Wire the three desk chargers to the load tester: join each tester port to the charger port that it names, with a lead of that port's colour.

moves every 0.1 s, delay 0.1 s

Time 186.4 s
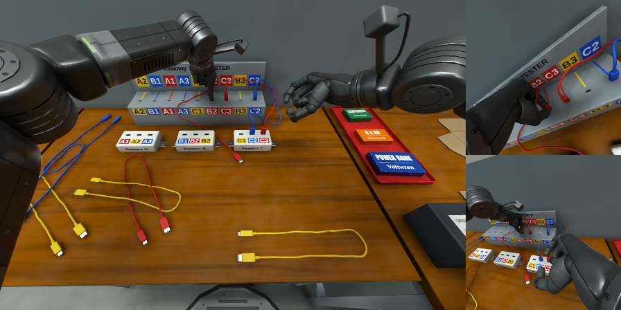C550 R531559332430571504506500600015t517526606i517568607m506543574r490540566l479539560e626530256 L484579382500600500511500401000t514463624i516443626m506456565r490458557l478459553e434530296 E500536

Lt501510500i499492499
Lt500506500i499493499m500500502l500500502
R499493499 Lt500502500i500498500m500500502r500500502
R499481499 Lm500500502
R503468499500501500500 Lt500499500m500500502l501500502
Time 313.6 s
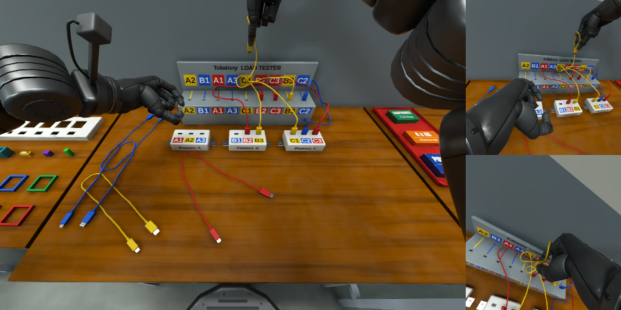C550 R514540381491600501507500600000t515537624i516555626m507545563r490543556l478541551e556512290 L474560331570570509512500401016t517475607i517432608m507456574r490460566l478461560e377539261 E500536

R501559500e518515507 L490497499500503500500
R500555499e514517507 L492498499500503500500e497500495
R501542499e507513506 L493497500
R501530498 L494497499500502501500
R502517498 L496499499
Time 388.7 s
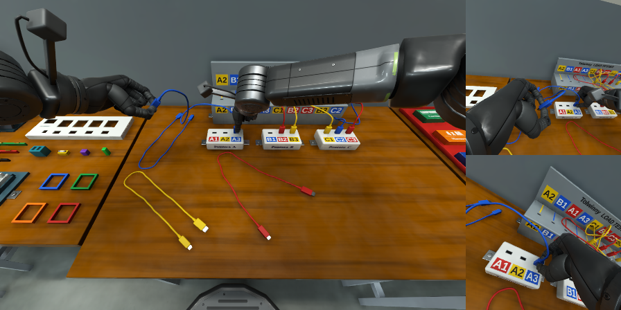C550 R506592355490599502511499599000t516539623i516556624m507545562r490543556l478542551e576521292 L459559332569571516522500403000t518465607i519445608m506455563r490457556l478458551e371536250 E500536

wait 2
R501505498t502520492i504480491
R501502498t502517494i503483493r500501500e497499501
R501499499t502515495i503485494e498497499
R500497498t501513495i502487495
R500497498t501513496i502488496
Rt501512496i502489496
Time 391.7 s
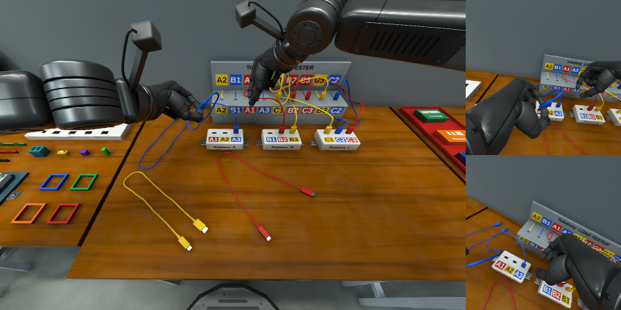C550 R516564351470595495494504600010t515529625i516565625m506543574r490540566l479540559e593516282 L485562333567571522531500405000t518465607i519445608m506455563r490457556l478458551e386527269 E500536

R528504491497487517500 L533502500501496500500
R528504492497487517500 L533503500500496500500
R527504492497487517500 L532503500500497500500e533492522
R526504492497487516500 L531502500500497500500
R524503491497487516500 L529501500501497500500
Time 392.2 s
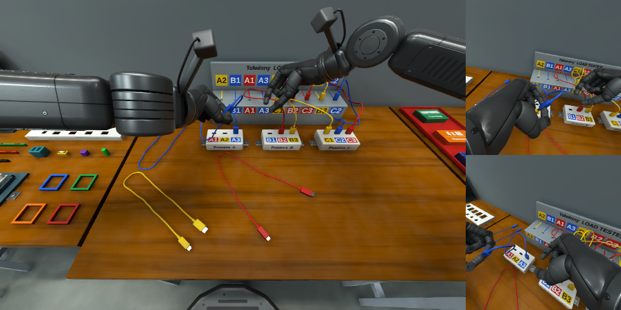C550 R528566347447583481472504596010t515529625i516565625m506543574r490540566l478539560e612532275 L501564334566571526537500407000t518465607i519445608m506455563r490457556l478458551e400524281 E500536

R513501488497489515500 L526502500500497500500
R497497485498492511500 L522502500500497500500
R482493483499495507500 L518501499e522496509
R477491485500497503500 L514500498
R481493489 L510500499500499500500
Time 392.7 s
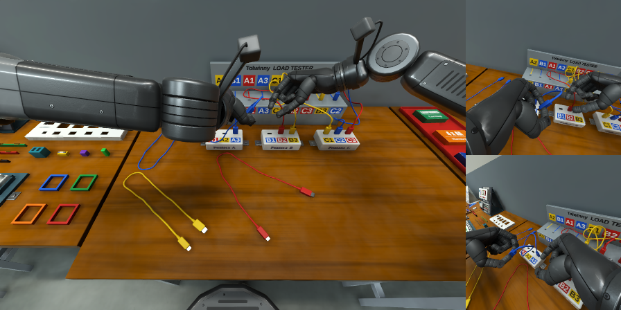C550 R528565341436571471458500591010t515529625i516565625m506543574r490540566l478539560e618543272 L512565334564571529541500409000t518465607i519445608m506455563r490457556l478458551e413522288 E500536

R489495494 L506500500
hold
L500499499
R498499499
hold
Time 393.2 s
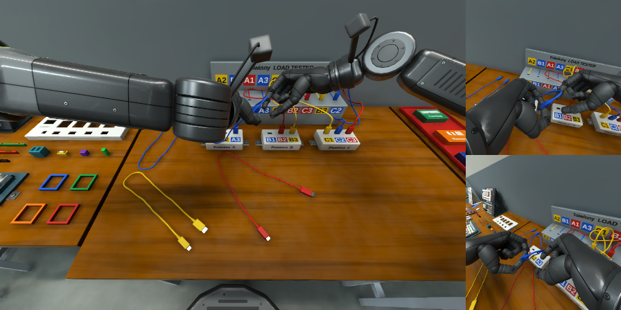C550 R525563339436570470458500591010t515529625i516565625m506543574r490540566l478539560e617542272 L515565334564571529541500409000t518465607i519445608m506455563r490457556l478458551e417521289 E500536

hold
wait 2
L498499499
R498499499 L497499499
hold
hold
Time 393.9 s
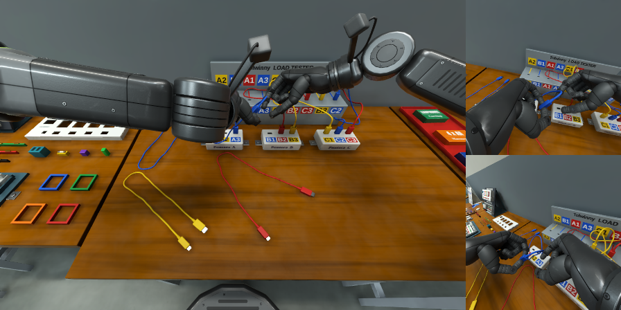C550 R524563339436570470458500591010t515529625i516565625m506543574r490540566l478539560e617542273 L514565334564571529541500409000t518465607i519445608m506455563r490457556l478458551e417521289 E500536

Lt499491496
hold
R498499498t500502500i499499500
R493496496497499499500t500505499i500497499
R487493494494498499500t500502500i500499500e491491508
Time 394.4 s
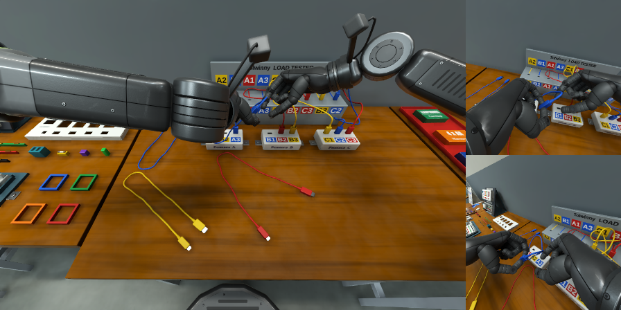C550 R524563339436570470458500591009t515529625i515564625m506543574r490540566l478539560e617542273 L514566334564571529541500409000t517464606i519445607m506455563r490457556l478458551e416521289 E500536

R484491492493498499500
R485491492494499499500
R487492493t500499500
R489493494499499500500
R492496496i499499500
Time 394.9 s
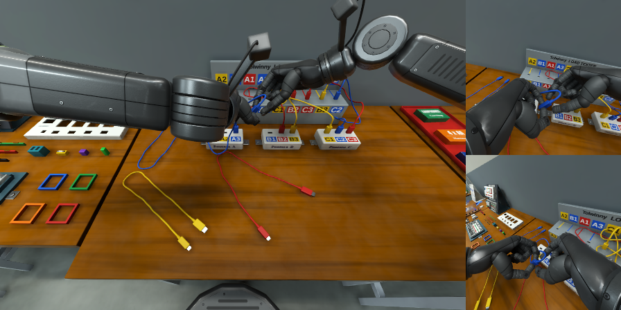C550 R518560335437568462456509589008t515531624i515564625m506543574r490540566l478539560e613538275 L514565334564571529541500409000t517464606i519445607m506455563r490457556l478458551e416521289 E500536

Lt502490495i502509495
Ri500498500
hold
hold
hold
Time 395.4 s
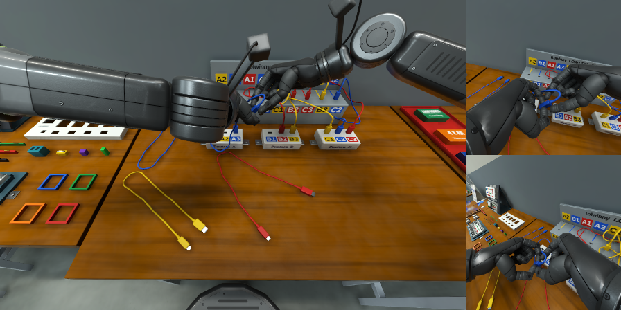C550 R517559335437568462455508589007t515530624i515562625m506543574r490540566l478539560e613538276 L514565334564571529541500409000t517463606i521445608m506455563r490457556l478458551e416521289 E500536

hold
hold
R498500497500503500500
R498500496501506500500i499501500 Lt501491496
R498499495502508500500 Lt501492496i499508496
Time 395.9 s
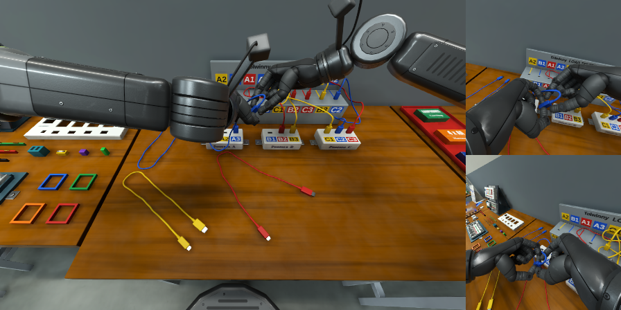C550 R517559335436568464457508590007t515530624i515562625m506543574r490540566l478539560e613537276 L514565334564571529542500409000t517463606i521445608m506455563r490457556l478458551e416521289 E500536

R498499494503509500500
R498499495502508500500 Lt501493497i500507496
R499499496502507501500
Ri500499500
hold
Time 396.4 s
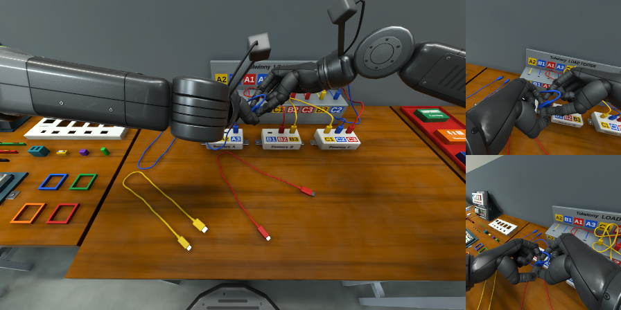C550 R516559334432569475469505595008t515530624i515564626m506543574r490540566l478539560e616535272 L514565334564571529541500409000t517464606i519445608m506455563r490457556l478458551e416521289 E500536

hold
Rt500503500i500496500
Rt501505500i501494500
Rt500505500i501493500
Rt500505500i501492499
Rt500505500i501491499
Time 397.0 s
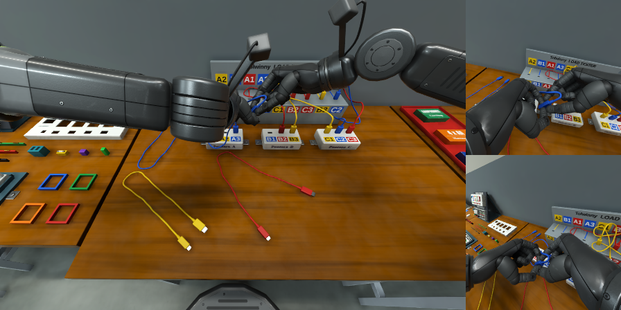C550 R516559334432568475470504595003t515534625i515561627m506543574r490540566l478539560e616535271 L514565334564571529541500409000t516464606i519445608m506455563r490457556l478458551e416521289 E500536

Rt500505500i501491499
Rt500501500i501492499
Rt500504499
Rt501510497i502488496m500500499r500500499l501500499
Rt502515495i503484494m501500497r500500497l501500497
